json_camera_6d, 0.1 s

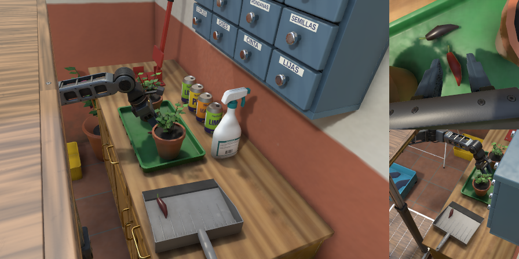R -144 -21 1118, 42 66 62, 21 60 -77, 41. Camera 698, 7 -81 -58
{"arm": {"position": [-0.144, -0.021, 1.118], "rotation": [0.885, -0.452, -0.112, 0.208, 0.598, -0.774], "gripper": 0.041}}

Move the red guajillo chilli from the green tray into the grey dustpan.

{"arm": {"position": [-0.146, -0.004, 1.131], "rotation": [0.886, -0.449, -0.115, 0.202, 0.598, -0.775], "gripper": 0.041}}
